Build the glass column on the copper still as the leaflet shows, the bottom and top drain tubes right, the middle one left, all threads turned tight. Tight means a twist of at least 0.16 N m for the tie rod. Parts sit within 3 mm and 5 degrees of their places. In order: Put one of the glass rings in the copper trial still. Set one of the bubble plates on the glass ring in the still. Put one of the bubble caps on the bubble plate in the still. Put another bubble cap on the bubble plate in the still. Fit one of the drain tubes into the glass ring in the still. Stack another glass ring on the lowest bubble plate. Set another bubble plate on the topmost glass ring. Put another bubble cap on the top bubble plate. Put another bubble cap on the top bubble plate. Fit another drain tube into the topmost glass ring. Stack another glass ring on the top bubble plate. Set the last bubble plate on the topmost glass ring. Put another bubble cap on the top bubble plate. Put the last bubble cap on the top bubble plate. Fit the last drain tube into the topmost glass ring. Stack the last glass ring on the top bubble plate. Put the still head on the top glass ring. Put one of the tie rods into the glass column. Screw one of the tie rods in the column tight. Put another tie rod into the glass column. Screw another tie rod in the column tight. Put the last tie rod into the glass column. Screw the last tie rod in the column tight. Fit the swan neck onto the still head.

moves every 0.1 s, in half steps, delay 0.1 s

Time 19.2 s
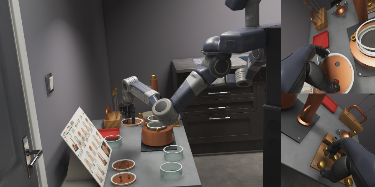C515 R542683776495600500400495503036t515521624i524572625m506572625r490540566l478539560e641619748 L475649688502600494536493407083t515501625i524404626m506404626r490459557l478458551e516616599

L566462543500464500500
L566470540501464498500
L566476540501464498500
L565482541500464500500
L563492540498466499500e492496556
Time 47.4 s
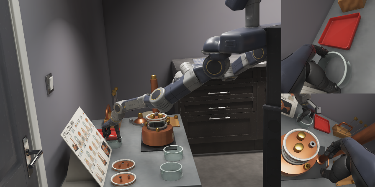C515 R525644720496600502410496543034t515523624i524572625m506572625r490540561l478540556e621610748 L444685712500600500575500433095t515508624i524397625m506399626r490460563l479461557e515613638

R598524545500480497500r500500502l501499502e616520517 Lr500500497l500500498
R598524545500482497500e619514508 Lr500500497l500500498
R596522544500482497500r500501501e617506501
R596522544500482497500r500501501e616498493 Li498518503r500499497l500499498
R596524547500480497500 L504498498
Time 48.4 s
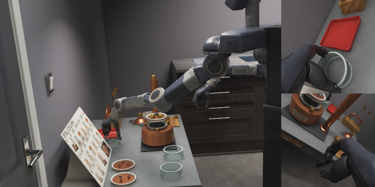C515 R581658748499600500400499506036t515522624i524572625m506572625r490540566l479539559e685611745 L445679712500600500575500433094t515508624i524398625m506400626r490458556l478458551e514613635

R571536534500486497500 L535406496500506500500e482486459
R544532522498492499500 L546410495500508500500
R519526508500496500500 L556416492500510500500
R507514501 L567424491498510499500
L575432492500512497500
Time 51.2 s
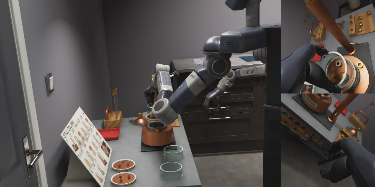C515 R596668755499600500400499495036t515522624i524572625m506572625r490540566l479539559e696608738 L508639706500600500547500412094t515508624i524398625m506400626r490457556l478458551e516619611

L498510499499500502500
L500516497
L501520498
L500520497
L500514497t501465503i497519503
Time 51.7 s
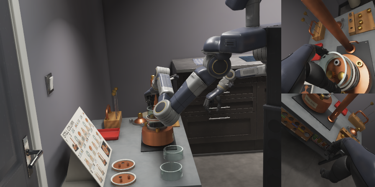C515 R596668755499600500400499495036t515522624i524572625m506572625r490540566l479539559e696608738 L508642706499600499547500412094t515508624i524398625m506400626r490457556l478458551e517621610

L501506498
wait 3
L500500497t500474504i499515503m501513500
Lt500491502i500505501m500504500
Lt500501500i500499500m500499500
Lt500501500i500498500m500498500
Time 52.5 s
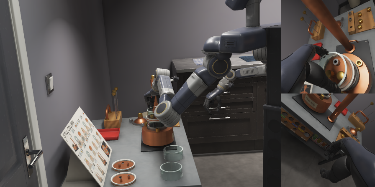C515 R596668755499600500400499495036t515522624i524572625m506572625r490540566l479539559e696608738 L508644705499600499547499412096t515510624i524398625m506399626r490457556l478458551e518622610

Lt500502499i500497499m500497500
Lt500501500
hold
Li499498499
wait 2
L501498498i500497499
L501486498t500499501e489488504
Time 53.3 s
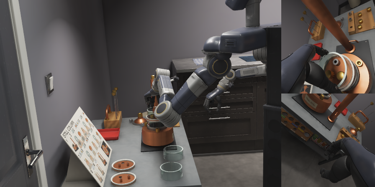C515 R596668755499600500400499495036t515522624i524572625m506572625r490540566l479539559e696608738 L508644706499600499547500412096t515512623i523396625m506396626r490457556l478458551e518622609

L501470496i500497499e483480504
L498448490500502500500m500499500r500502502l500501502e478474505
L493432481498504499500t500501500i501500500m500498500r500501504l501502503e476468501
L484442460498510499500r500502507l501502506e484474479
L475466437498516499500t500498501i500503501m500502499l500500504e500488450
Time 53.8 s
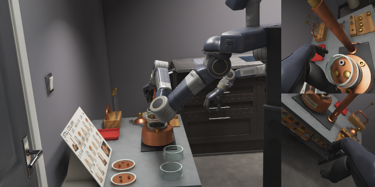C515 R596668755499600500400499495036t515522624i524572625m506572625r490540566l479539559e696608738 L506632703499600499545499411096t515512623i524394624m506395626r490458559l478460553e514616610

L464496418498520499500i500503501r500500504l500500503e519506430
L458520407497524497500r500500502l500500502e536516423
L459536406497524497500r500500502e545522428
L461546410497524497500e547522438
L461550413497524497500r500500501l500500501e544518448
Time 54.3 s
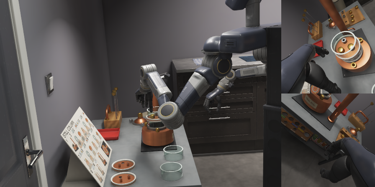C515 R596668755499600500400499495036t515522624i524572625m506572625r490540566l479539559e696608738 L496636679501600497525497403096t515510624i524397625m506397625r490459564l478460558e521618592

L461550413497524497500r500501501e539512457
L462550411497524497500e534508466
L461550410497524497500l501501501e527502471
L461550410497524497500e518498476
L462550411497522497500e511494481
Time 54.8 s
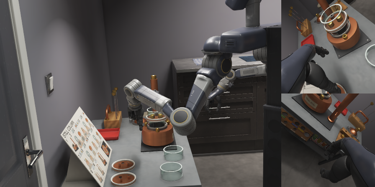C515 R596668755499600500400499495036t515522624i524572625m506572625r490540566l479539559e696608738 L485650654503600494503494400096t515509624i524397625m506397625r490460566l479461560e532622580

L461550413497522497500e503490484
L461550413497524497500e493486489
L461550413498524499500e487484494
L461552413498524499500e480480499
L463554414497524497500e472476505
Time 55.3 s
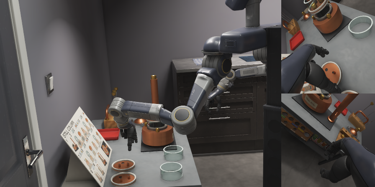C515 R596668755499600500400499495036t515522624i524572625m506572625r490540566l479539559e696608738 L474665630504600492480493402096t515509624i524397625m506397625r490460566l479461560e532619576

L464554415497522497500
L468556423497520497500
L472554437498516499500
L484544460498510499500
L494530482499506502500
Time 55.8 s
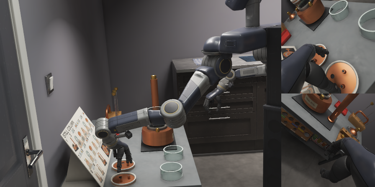C515 R596668755500600500400500495036t515522624i524572625m506572625r490540566l479539559e696608738 L465680609506599490463493407096t515509624i524397625m506397625r490460566l479461560e523613581

L500514494
L503502497499500502500
hold
L503500500
hold
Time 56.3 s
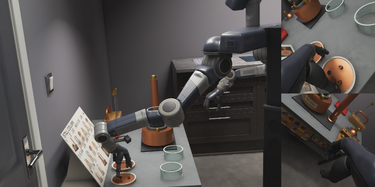C515 R596668755499600500400499495036t515522624i524572625m506572625r490540566l479539559e696608738 L464683608505599489461492408096t515509624i524397625m506397625r490460566l479461560e521613583

hold
L502498501
L503498503
hold
hold
hold
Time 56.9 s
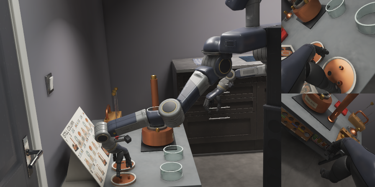C515 R596668755500600500400500495036t515522624i524572625m506572625r490540566l479539559e696608738 L465683608505599489461492408096t515509624i524397625m506397625r490460566l479461560e521613583

L501506498
L501514498
L501522498
L503528497
L501524498
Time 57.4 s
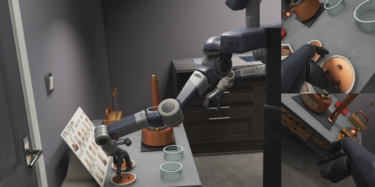C515 R596668755499600500400500495036t515522624i524572625m506572625r490540566l479539559e696608738 L464688608505599489461492408096t515509624i524397625m506397625r490460566l479461560e520613585

L501516498
L501508498
hold
L501498498500498500500
Lt500495500i500504500m500505500
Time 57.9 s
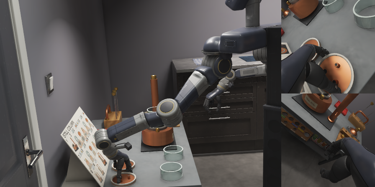C515 R596668755499600500400499495036t515522624i524572625m506572625r490540566l479539559e696608738 L464691608505599489461492408096t515509624i524397625m506397625r490460566l479461560e519614587

L503498500500500500500t500494500i500511500m500506500
Lt500495500i500505500m500506500
Lt500495500i500499500m500506500
L501498498t500495501i500502501m500502501
Lt500488502i500507501m500505501r500500498l500500498
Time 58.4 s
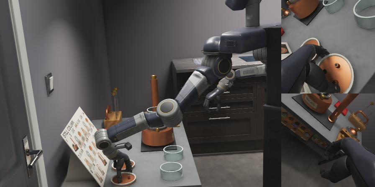C515 R596668755500600500400500495036t515522624i524572625m506572625r490540566l479539559e696608738 L465691608505599489462492408086t515503624i524402625m506403625r490460566l479461560e519614587

Lt501481502i499511501m500509500r500500497
Lt501479501i499511501m500511500l501500497
Lt501480501r500500497
L503492500r500500497l501499497
L503484503
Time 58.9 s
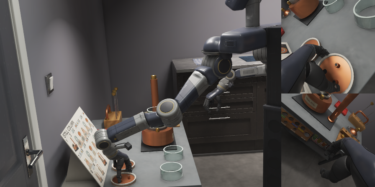C515 R596668755500600500400500495036t515522624i524572625m506572625r490540566l479539559e696608738 L464691608505599490462492408083t515502625i524404626m506404625r490460562l479461556e519614587

L508478509500496500500r500500497l500500498
L516472524500490500500l500500498e526508469
L528460542500480500500r500499497l500500498
L536450556500474500500
L543444564502472501500l500499498
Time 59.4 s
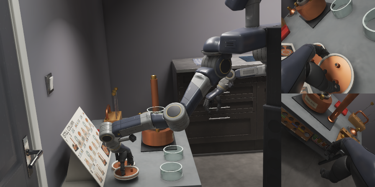C515 R596668755500600500400500495036t515522624i524572625m506572625r490540566l479539559e696609738 L469683615506599490472492404083t515501625i524404626m506404626r490460558l479460553e525616580

L546442570502470501500
L546442573500468500500r499499499
L545444574500468500500e534520494
L545448571500468500500r500499499l500499499e528516498
L544452569501468498500e523518506
